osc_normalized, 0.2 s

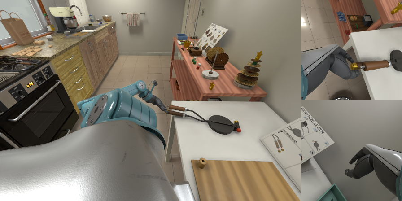R 624 -240 290, 49 11 -87, 84 19 50, 12, tips 15 28 124, 15 67 126, 6 44 74. L 287 607 22, 56 -71 -43, -33 -67 67, 20, tips 15 -23 124, 15 -71 125, 7 -44 74. Base. Head 80 39. Camera 96 85 543, 14 77 -62, 98 -18 0

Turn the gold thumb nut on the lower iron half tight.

[0.000, 0.000, 0.000, 0.000, 0.000, 0.000, 0.74, 0.000, 0.000, 0.000, 0.000, 0.000, 0.000, 0.000, 0.000, 0.000, 0.001, 0.003, -0.006, -0.437, 0.221, -0.002, 0.59, 0.000, 0.000, 0.000, 0.000, 0.000, 0.000, 0.000, 0.000, 0.000, 0.000, 0.000, 0.000, 0.000, 0.000]
